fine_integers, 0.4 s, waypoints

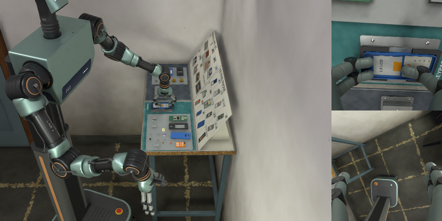R 566 -248 1113, 21 21 -96, 3 -98 -21, 126, tips 0 -75 146, 12 74 147, -12 74 147. L 303 562 837, 0 0 -100, -94 -35 0, 42, tips 0 31 130, 12 -28 131, -12 -28 131. Base. Camera 895 -1012 2269, -26 70 -66, 94 34 -1
56554,-24843,111327,-29156,-182,-3099,12610,0,-7490,14558,1151,7366,14673,-1152,7365,14673,30335,56242,83726,25800,-17925,-48,4231,0,3129,12963,1151,-2813,13063,-1152,-2812,13076,0,0,0

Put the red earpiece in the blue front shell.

56556,-24828,111328,-29149,-183,-3114,12610,0,-7487,14560,1151,7360,14675,-1152,7360,14675,30516,55800,84907,25803,-17926,-54,2019,0,1735,12961,1151,-1701,13060,-1151,-1698,13072,10,-5,-2
